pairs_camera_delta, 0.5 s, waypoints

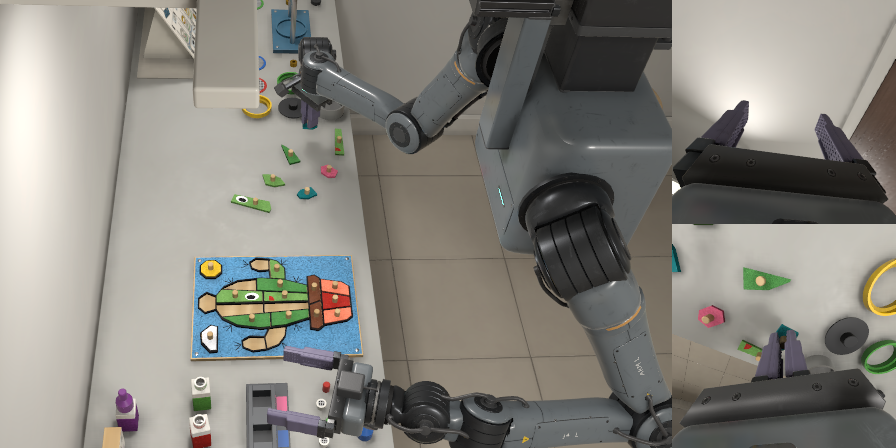R -65 -258 2074, -8 65 76, -68 -59 43, 11. L -75 233 1211, -98 -17 8, -18 74 -65, 94. Base. Camera 1470, 8 -65 -75

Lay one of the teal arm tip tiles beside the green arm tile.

R: position x=-20 y=+64 z=-64 rotation rx=+3.0 ry=-25.1 rz=-29.7 grip=-11 | L: position x=+0 y=+0 z=+0
